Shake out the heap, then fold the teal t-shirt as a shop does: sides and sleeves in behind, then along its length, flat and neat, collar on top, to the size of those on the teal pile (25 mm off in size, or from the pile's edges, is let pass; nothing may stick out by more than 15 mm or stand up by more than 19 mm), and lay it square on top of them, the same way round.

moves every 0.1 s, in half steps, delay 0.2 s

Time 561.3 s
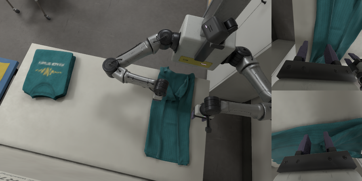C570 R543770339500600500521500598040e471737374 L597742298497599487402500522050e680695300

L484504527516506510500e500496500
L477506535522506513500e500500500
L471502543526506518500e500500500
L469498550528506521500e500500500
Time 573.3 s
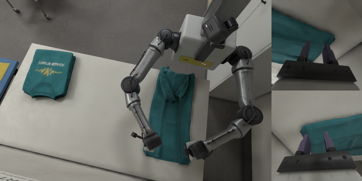C570 R528768264499600500522500598040e500730340 L586768252501600494517494402040e657719295

L491500502494462502500
L493500504493462501500
L493502504494462500500
L493502504494462500500
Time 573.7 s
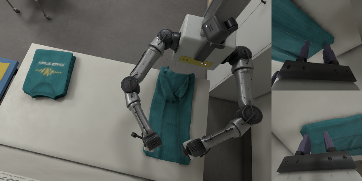C570 R528768264499600500522500598040e500731340 L585769252502599490544490411038e655718296

L493502504494462500500
L493502504494462500500
L491502502493462501500
L493504501494462502503e488494502
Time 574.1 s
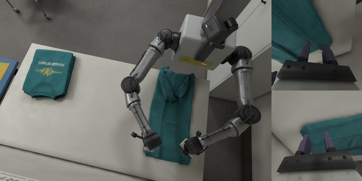C570 R528768264499600500522500598040e500730340 L583769253506599487567487427038e653718296

L494504502496462501500
L494504502494462500500
L493506504494462500500
L494506502493462501495
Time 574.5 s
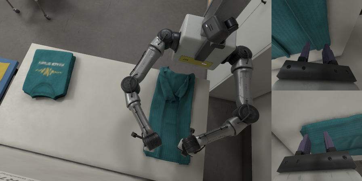C570 R528768264499600500522500598040e500730340 L581769254509598485585485450038e650717296

L496504501493462501500
L496506501494464500500
L494508502496468501505
L494516502496474501500
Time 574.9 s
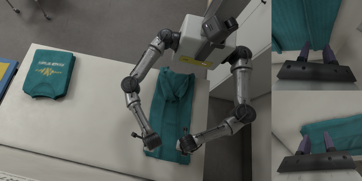C570 R528768264499600500522500598040e500730340 L580771254513598483596483477041e647718297

L497534500497484500500e488516502
L498552501e491522502
L498548501
L498530501
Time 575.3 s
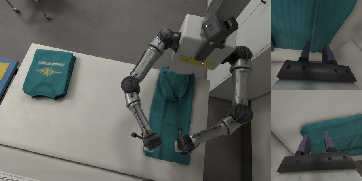C570 R528768264499600500522500598040e500730340 L579773254516597483598483496036e645720298

L499512498
hold
L500500500
L500500500500500500491
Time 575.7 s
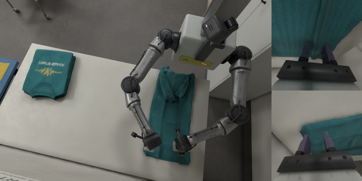C570 R528768264499600500522500598040e500730340 L579782255517597483598483496036e644724298

hold
L500500500
hold
hold
hold
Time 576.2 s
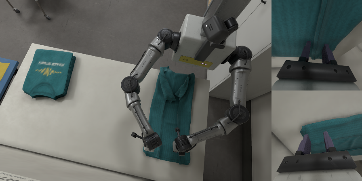C570 R528768264499600500522500598040e500730340 L579782254517597483598483496035e644724298

L500500500500500500491
L500502500
hold
hold
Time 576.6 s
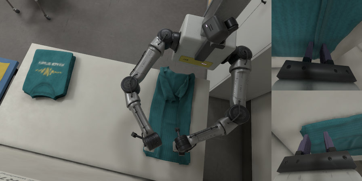C570 R528768264499600500522500598040e500730340 L579782255517597483598483496019e644724298

hold
hold
hold
hold
hold
hold
hold
L502500499
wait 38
L500500500500500500491
hold
hold
hold
hold
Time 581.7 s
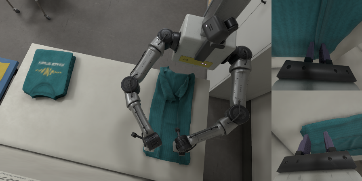C570 R528768264499600500522500598040e500730340 L579782254517597483598483496018e644724298

hold
L501500502500500500495
hold
L500502500
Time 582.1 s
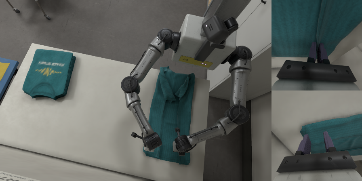C570 R528768264499600500522500598040e500730340 L579782254517597483598483496008e644724298

hold
hold
L500502500500500500490
hold
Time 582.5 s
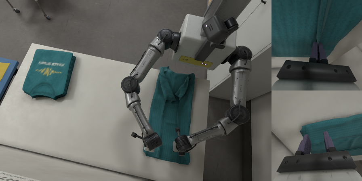C570 R528768264499600500522500598040e500730340 L579782254517597483598483496002e644724298

hold
L498498501
L494492502
L490484503
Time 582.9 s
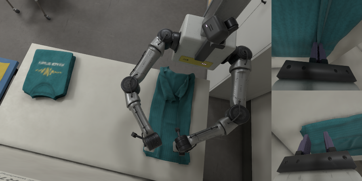C570 R528768264499600500522500598040e500730340 L579782254517597483598483496002e644724298

L485480505500500497500
L484482503
L484484503500500497500
L484488503500500497500
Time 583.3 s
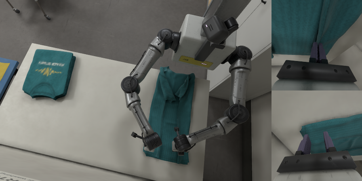C570 R528768264499600500522500598040e500730340 L577779255518597484598482496002e642723298

L481494503500502497500
L481500503
L481504503499500498500
L481508503
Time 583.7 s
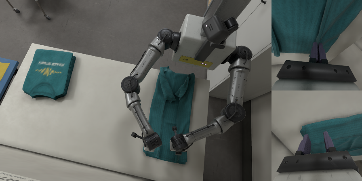C570 R528768264499600500522500598040e500730340 L573777256519597484598480496002e637722300

L481510503
L483512501
L484514503
L488512502
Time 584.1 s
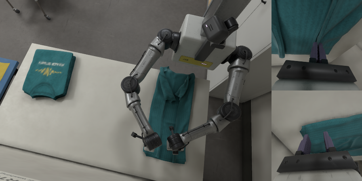C570 R528768264499600500522500598040e500730340 L569778256520597483598479496002e633723301

L493508501
hold
hold
L500500500
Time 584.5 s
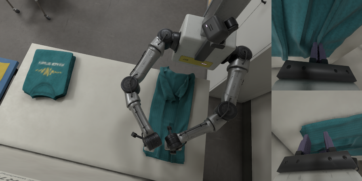C570 R528768264499600500522500598040e500730340 L567781257520597483598479496002e629725303

hold
L498500501501500502500
L497506500509498511500
L499510498515496521500
L500514497516498525500
L502514499515500524500e533512490
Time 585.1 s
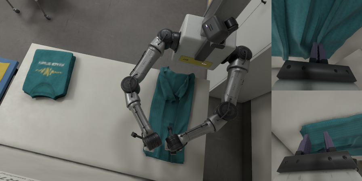C570 R528768264499600500522500598040e500730340 L567781257515598488599485496002e630726302

L503512500511500517500
L501510502508500509500
hold
hold
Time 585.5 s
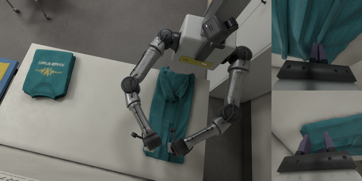C570 R528768264499600500522500598040e500730340 L567783256500600497600499496002e636728300

L504506502
L508506501
L510506499
L513506500
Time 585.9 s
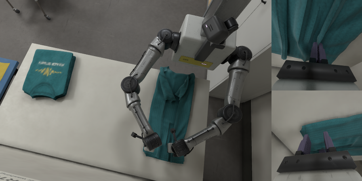C570 R528768264499600500522500598040e500730340 L567783256499600498600500496002e637728300

L513506500
L513506500
L510506499
L510506499
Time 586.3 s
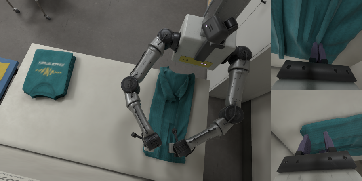C570 R528768264499600500522500598040e500730340 L569783256499600498600501496002e639728299

hold
L506506500
hold
hold
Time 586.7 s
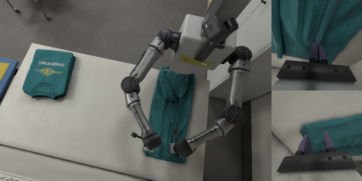C570 R528768264499600500522500598040e500730340 L571783255499600498600501496002e640728299

L501502502500500503500
L498498501501500507515
R501500502 L498496501502500512510
L496494501500500513528
L493492501499500511500
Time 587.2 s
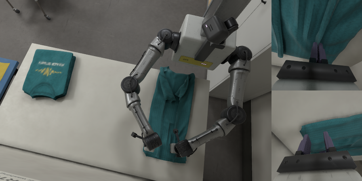C570 R528768264499600500522500598040e500730340 L571783256496600499600504496002e642729298

L491492502501500510500
L494496502
L498498501
L498490501
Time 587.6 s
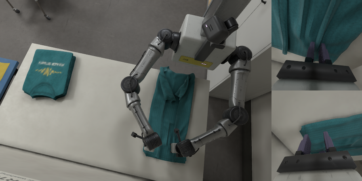C570 R528768264499600500522500598040e500730340 L569781256488599499599512496021e645729298

L498478504500500497500
L501466510499500493500
L506462516499500490494
Re500500500 L512472524501506492500e513474497
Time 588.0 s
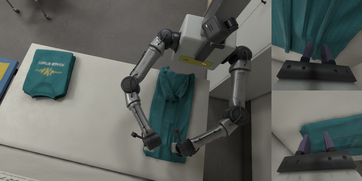C570 R528768264499600500522500598040e500730340 L569779256489599499599511496030e645728298

L520488536501512492481e523478493
L537502555502518490500
L548508572502520490486
L549522566502512493500
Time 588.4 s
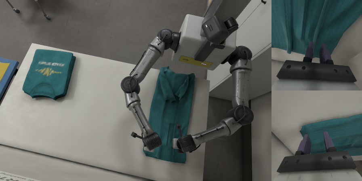C570 R528768264499600500522500598040e500730340 L572773263496600499599504490017e648723297

L539534548
L523538527
L510534512
L503528503
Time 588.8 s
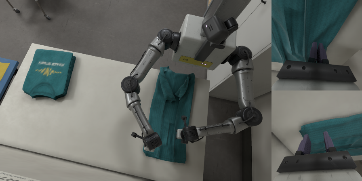C570 R528768264500600500522500598040e500730340 L581779275500600500598500483005e660724295

L501522502
L500512500
hold
L506506500
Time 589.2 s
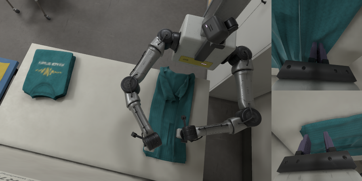C570 R528768264499600500522500598040e500730340 L582784276500600500598500483005e661727295

L510506499
L512504498
L512504498
L514506498
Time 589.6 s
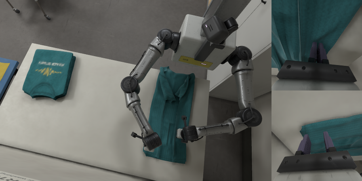C570 R528768264499600500522500598040e500730340 L583784276500600500598500483005e662728295

L514506498
L512504498
L512504498
hold
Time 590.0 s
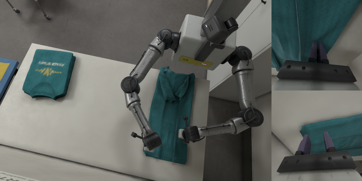C570 R528768264499600500522500598040e500730340 L585783275499600500598501483005e664728295

L506504500
L501494502
L500480500e500484500
L499456496e496470498
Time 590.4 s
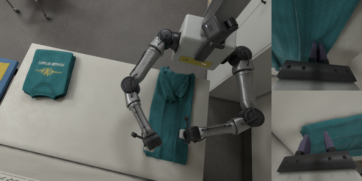C570 R528768264499600500522500598040e500730340 L586783275499600500598501483005e665728295

L498442491e499464498
L499460496
L499482498
hold
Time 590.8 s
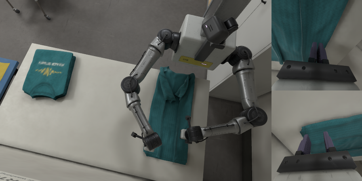C570 R528768264499600500522500598040e500731340 L586774274500600500599500483005e665723295

hold
hold
hold
R512502495500500500504 L503496500
R526506491499498498514 L507490499
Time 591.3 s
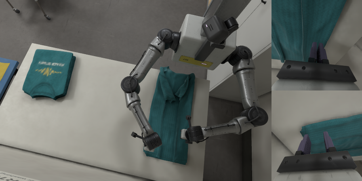C570 R528768264499600500522500598040e500730340 L586774274500600500598500483005e665721295

R544512486 L513480497
R555520485502500499519 L515472495
R554530483 L517468496
R545536485500500500500 L517468496
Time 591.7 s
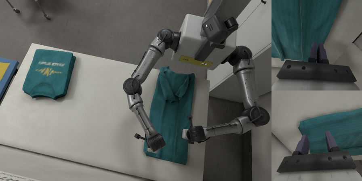C570 R535770262500600499521501598055e503731338 L588771274500600500598500483005e666720295

R534542487 L516472497
R523544491 L512476498
R515534495 L509484498
R510522497 L504490499
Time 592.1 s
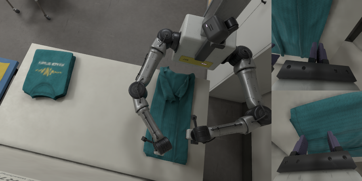C570 R543778259500600500521500598060e511735335 L591764273500600500598500483005e670717295

R513514497
R520510496
R526504494
R529504494
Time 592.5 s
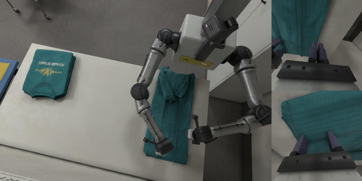C570 R546782258500600500521500598060e514738334 L592762273500600500598500483005e671716295

R522502495
R512504498 L500500500
R504502499 L500500500
hold
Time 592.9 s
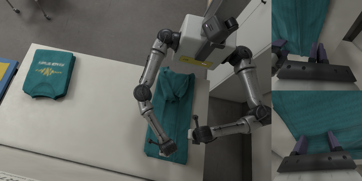C570 R551783257500600500521500598060e518738332 L592762273500600500598500483005e671716295

hold
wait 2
R498482501500500500504
R495462504500500500505
R485442507e479464503
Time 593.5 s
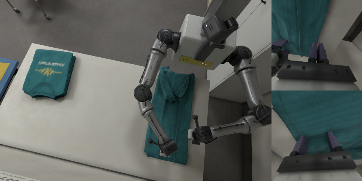C570 R552783257500600500521500598060e519738332 L592762273500600500598500483005e671716295

R472432513500500503508e468462509
R454432520498500504500e453466519
R437444528498500504505
R418454533500500506500
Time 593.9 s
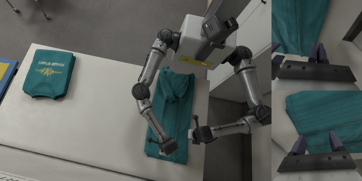C570 R550774258500600500521500598069e514732333 L592762273500600500598500483005e671716295

R408458537500500506504
R403466541500500506500
R402472542500500506503
R404480542498500507500
